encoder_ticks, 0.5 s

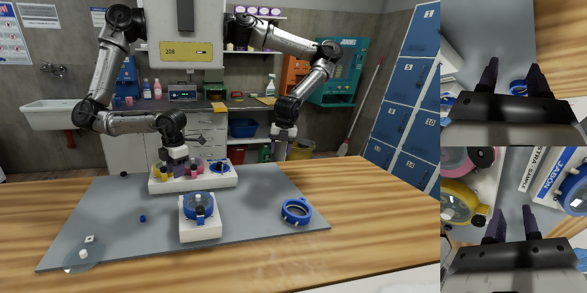R joints 28 22 -60 104 35 -98 123, 388 -66 134, 0 1 -100, 87 49 0, 31. L joints 52 71 -97 121 54 -62 35, 316 348 150, 0 0 -100, 42 91 0, 50. Torso joints 574. Base. Camera 1000 -38 504, -89 18 -42, 19 98 2
2365,2294,1361,3236,2449,927,3446,31,2639,2853,941,3424,2659,1347,2452,50,574,0,0,2048

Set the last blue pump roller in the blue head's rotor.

2408,2365,1364,3071,2515,1078,3211,31,2639,2854,941,3425,2660,1346,2451,50,573,0,0,2048
